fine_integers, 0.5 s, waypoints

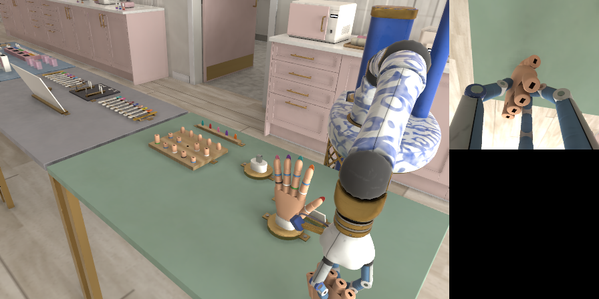R 690 -48 95, 0 0 -100, -77 63 0, 20, tips 0 -29 146, 8 10 142, -7 11 142. Base. Camera 1162 -100 622, -82 -31 -49, -36 93 2
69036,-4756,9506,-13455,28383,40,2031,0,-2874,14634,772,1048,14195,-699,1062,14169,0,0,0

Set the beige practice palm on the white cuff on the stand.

66810,-4542,14506,-5389,30951,62,606,0,156,13118,772,-1152,13495,-899,-1238,13569,6,2,0
